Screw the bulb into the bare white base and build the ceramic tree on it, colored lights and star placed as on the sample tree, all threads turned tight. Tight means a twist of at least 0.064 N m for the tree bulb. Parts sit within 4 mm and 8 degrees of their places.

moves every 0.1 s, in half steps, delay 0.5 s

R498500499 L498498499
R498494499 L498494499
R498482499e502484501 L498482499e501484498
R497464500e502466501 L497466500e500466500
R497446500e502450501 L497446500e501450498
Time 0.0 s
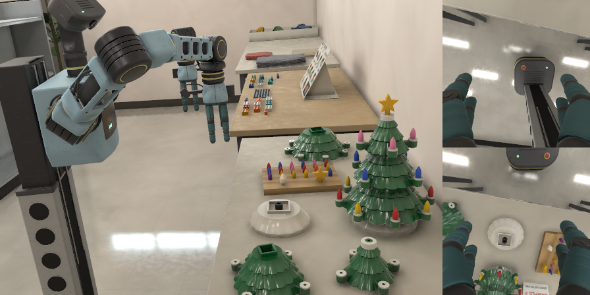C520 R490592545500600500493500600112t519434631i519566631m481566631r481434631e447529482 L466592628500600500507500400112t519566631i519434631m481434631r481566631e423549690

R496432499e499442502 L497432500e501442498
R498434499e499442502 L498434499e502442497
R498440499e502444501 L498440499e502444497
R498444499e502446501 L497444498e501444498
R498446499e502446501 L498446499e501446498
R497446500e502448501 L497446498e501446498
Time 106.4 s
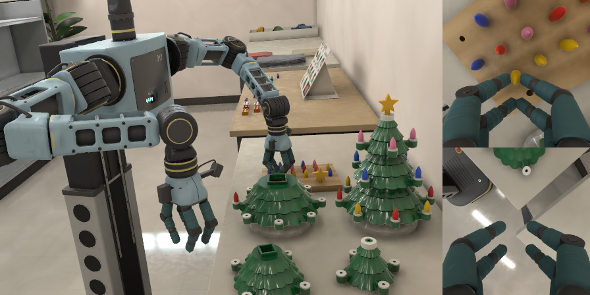C520 R476610437500600500566500425026t519479631i519521631m481521631r481479631e401548424 L535647594500600500583500444008t519511631i519487631m481495628r481507628e503555653

L473458469500516500500t500493498i500511496m500502499r500498499
L449446441500530500500t500495498i500509496m500501500r500500501
L429444418500542500500t500495499i500508498m500499501r500501501
L415450400500550500500t500496499i500507498m500499501r500501501
L409456392500554500500i500506498m500498501r500501501
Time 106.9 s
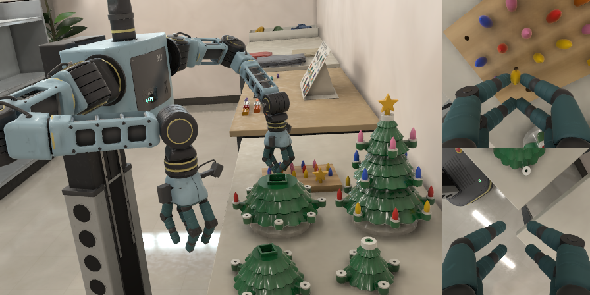C520 R476610437500600500566500425026t519479631i519521631m481521631r481479631e401548424 L535644594500600500583500444008t519511631i519487631m481495628r481507628e502554654

L405466387500556500500r500502501e564512423
L405474390499558502500t500497499i500506498m500498500r500502500e566514407
L414488399499554502500e561516403
L426502413499546502500e550520408
L445514440499532502500i500505498r500501500
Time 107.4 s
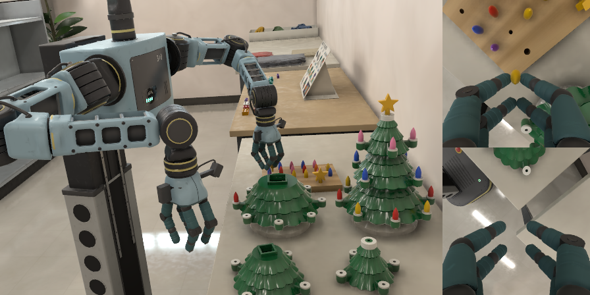C520 R476610437500600500566500425026t519479631i519521631m481521631r481479631e401548424 L524635580500600500568500426009t519512631i519486631m481493629r481508629e505554651

L467518464499520502500
L482512484
hold
hold
hold
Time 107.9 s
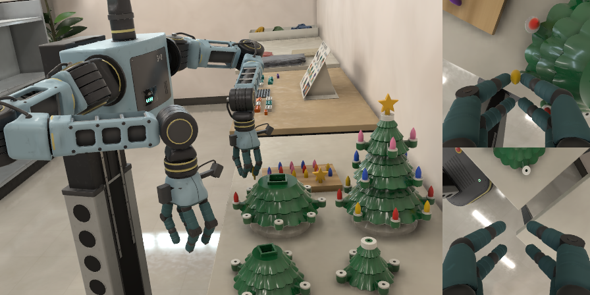C520 R476610437500600500566500425026t519479631i519521631m481521631r481479631e401548424 L508631560500600501537500407010t519512631i519486631m481491629r481510629e518557634

hold
hold
hold
L499500504
hold
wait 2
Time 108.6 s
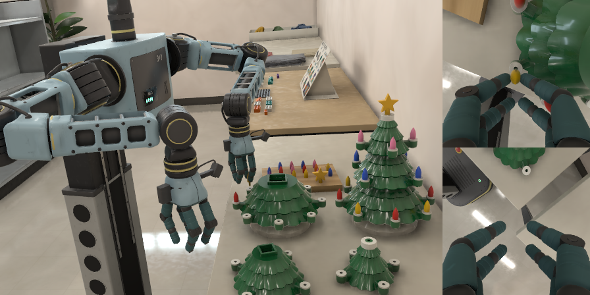C520 R476610437500600500566500425026t519479631i519521631m481521631r481479631e401548424 L505633556500600500531500405010t519512631i519486631m481491629r481511629e520559629

hold
L499506502t500494498i500510496m500503499r500496499
L499514502t500491497i500515494m500508497r500491497
L499522502t500490496i500516493m500510496r500490496
L499524502t500490496i500517493
L499524502t500491497i500514494m500505498r500495498
L499522502t500495498i500510497m500501500r500499500
Li500508497m500499500r500501500
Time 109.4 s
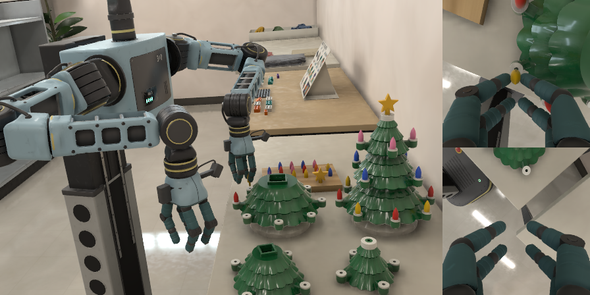C520 R476610437500600500566500425026t519479631i519521631m481521631r481479631e401548424 L505634556500600500531500405009t519512631i519486631m481492629r481509629e520559629

Lm500499500
Lt500495498
hold
hold
Lt500497499i500504499
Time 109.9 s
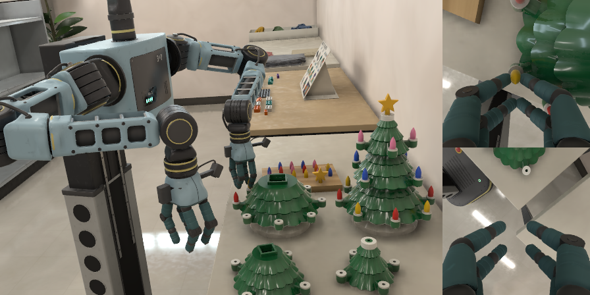C520 R476610437500600500566500425026t519479631i519521631m481521631r481479631e401548424 L505639556500600500531500405009t519511631i519486631m481494629r481507629e520561628

L499500502500502500500t500499500i500499500
Lt500502500i500498500m500498500r500502500
L499500502500500500500t500504500i500496500m500495500r500505500
L500492503t500508500i500494500m500492501r500507501
L500482503498498499500t500506500i500496500m500492502r500507502
L502462507i500499500m500493502r500506502
L511448516
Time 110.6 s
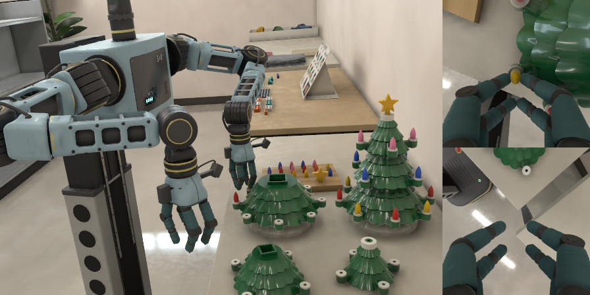C520 R476610437500600500566500425026t519479631i519521631m481521631r481479631e401548424 L505639556500600500531500405011t519512632i519485631m481493629r481508629e520562628

L530440536m500497501r500503501
L555444557
L573468576502498501500
L584496587t500499500m500499500
L590518594
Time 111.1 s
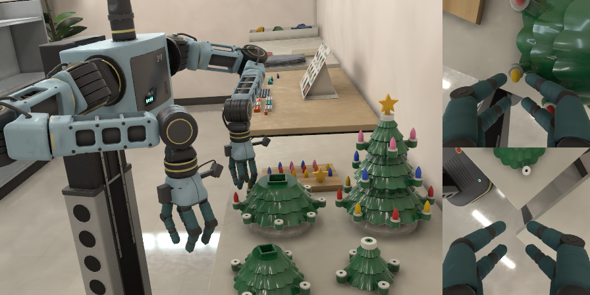C520 R476610437500600500566500425026t519479631i519521631m481521631r481479631e401548424 L505637556500600500532500405023t519519631i519480631m481485630r481516630e520561629

L590532596501498498500
L588538595e458486551
L588542595501496498500
L588544592
L583548589
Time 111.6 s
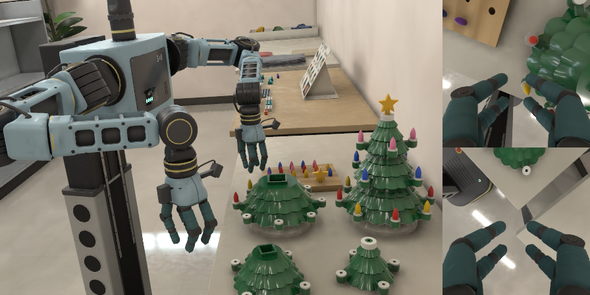C520 R476610437500600500566500425026t519479631i519521631m481521631r481479631e401548424 L515628567500600500532500405022t519519631i519481631m481482631r481518631e514554641

L570546573
L550538556
L532526534
hold
hold
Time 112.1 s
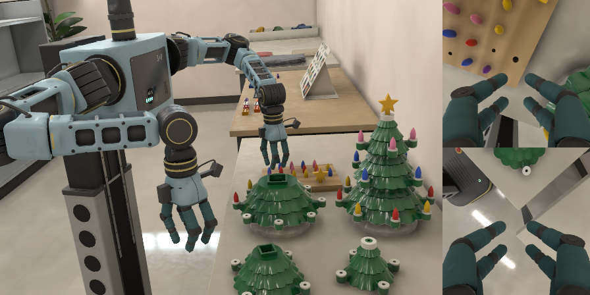C520 R476610437500600500566500425026t519479631i519521631m481521631r481479631e401548424 L533636585499600500534500406021t519519631i519481631m481481631r481518631e506552651

hold
hold
hold
hold
hold
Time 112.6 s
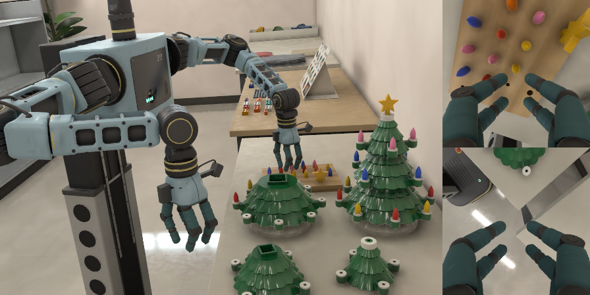C520 R476610437500600500566500425026t519479631i519521631m481521631r481479631e401548424 L543643596499600500534500406021t519519631i519481631m481481631r481518631e505553652

L497498500
hold
hold
L498500499
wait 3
L497512500
L497526500
L497536500
L497538500
L499532502
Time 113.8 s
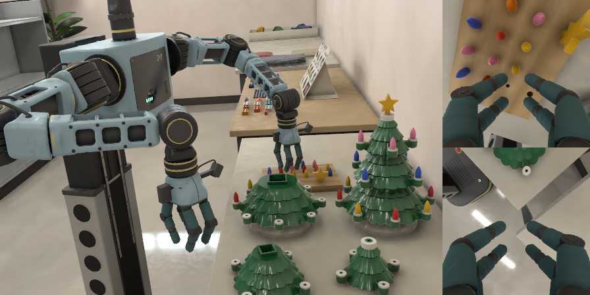C520 R476610437500600500566500425026t519479631i519521631m481521631r481479631e401548424 L544643596500600500534500406021t519519631i519481631m481481631r481518631e505554652

L499526502
hold
hold
hold
hold
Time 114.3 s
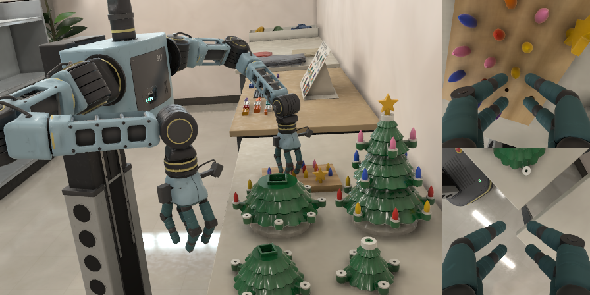C520 R476610437500600500566500425026t519479631i519521631m481521631r481479631e401548424 L544648596500600500534501406021t519519631i519481631m481481631r481518631e506555651

L497500500498500499500t500494500i500506500m500505500r500495500
hold
Lt500494500i500506500r500495500
L499498502t500496500i500505500m500505500r500495500
Lt500497499i500504498m500502499r500497499
L499496502t500494497i500510496m500507497r500493497
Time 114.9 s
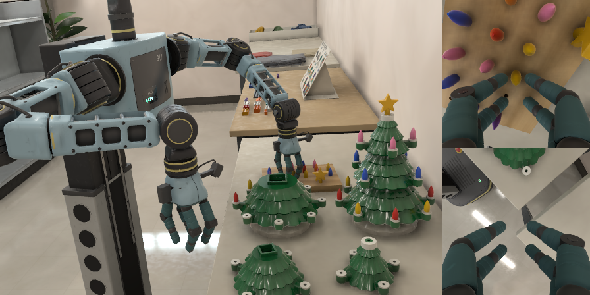C520 R476610437500600500566500425026t519479631i519521631m481521631r481479631e401548424 L544651596500600500534500406021t519519631i519481631m481481631r481518631e506556650

L499488502t500491495i500515493m500511495r500489494
L499478502t500490496i500515493m500511495r500489495
L497466500i500516493
L498460499m500507497
L497468500
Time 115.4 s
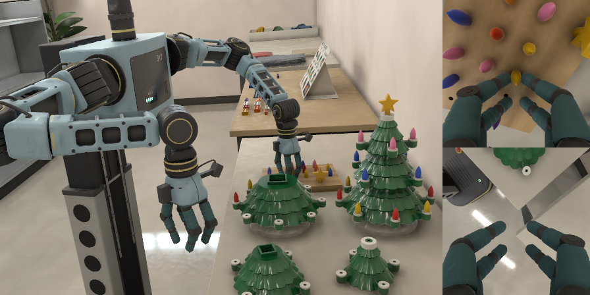C520 R476610437500600500566500425026t519479631i519521631m481521631r481479631e401548424 L543651596500600500534500406010t519513632i519486632m481488631r481512631e506556650

hold
hold
L500496500
hold
hold
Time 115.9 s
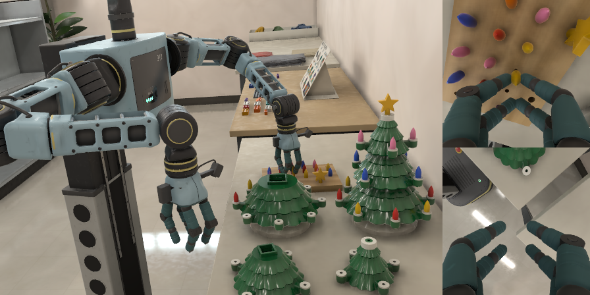C520 R476610437500600500566500425026t519479631i519521631m481521631r481479631e401548424 L543647596500600500534499406008t519512631i519487631m481494628r481506628e505555651

L488482483i500514494m500505498r500495498
L478466463t500493497i500511495m500502499r500497499
L463448434t500494498i500509497m500501500r500499500
L450440411t500495498i500508497m500499500r500500501e530490470
L441434397t500496499i500507498m500499501r500501501
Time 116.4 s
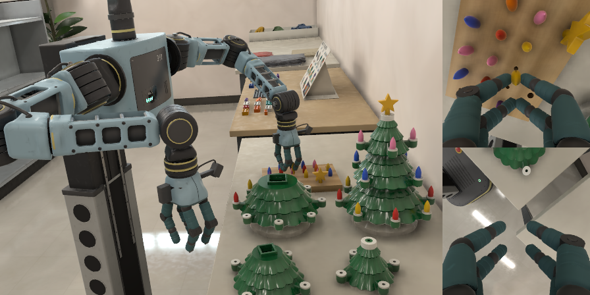C520 R476610437500600500566500425026t519479631i519521631m481521631r481479631e401548424 L543645596500600500534500406008t519512631i519487631m481494628r481506628e504554652

L438432390m500499501
L435432387t500497499i500506498m500499501r500501500
L435432385500502500500m500499500r500502500
L435436385m500499500
L433440383e556488404
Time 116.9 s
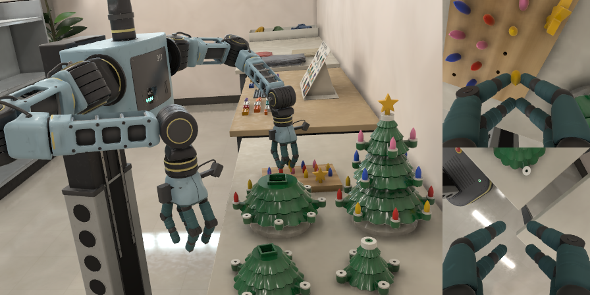C520 R476610437500600500566500425026t519479631i519521631m481521631r481479631e401548424 L539638587501600500534499406009t519512631i519487631m481493629r481507629e506553650

L431444382499502502500m500499500
L433446381
L431456379
L431468379499502502500i500505498
L433492381
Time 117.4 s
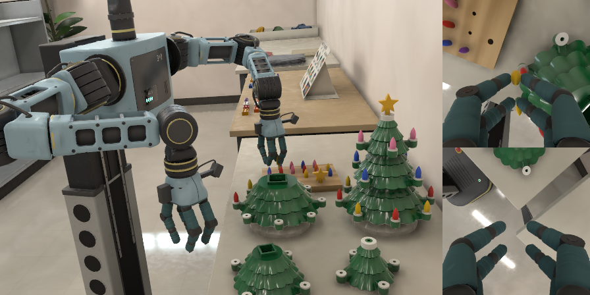C520 R476610437500600500566500425026t519479631i519521631m481521631r481479631e401548424 L527625564501600500534500406010t519512631i519486631m481491629r481509629e516552638

L435518387
L441554399
L448582413
L459590428
L467584442
